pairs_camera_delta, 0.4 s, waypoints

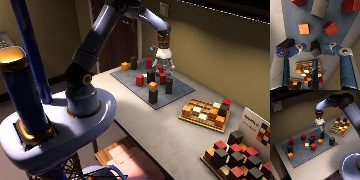R 170 -110 1338, 7 84 54, 95 -22 21, 56, tips 0 -36 146, 31 18 146, -31 18 147. Base. Camera 817, -2 -82 -57

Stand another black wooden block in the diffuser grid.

position x=-68 y=-32 z=+70 rotation rx=+1.1 ry=-11.6 rz=-4.1 grip=+1 thumb thumb_x=+0 thumb_y=+0 thumb_z=+0 index index_x=+0 index_y=-1 index_z=+0 middle middle_x=+0 middle_y=-1 middle_z=+0 | base forward=+0 left=+0 turn_left=+0.0
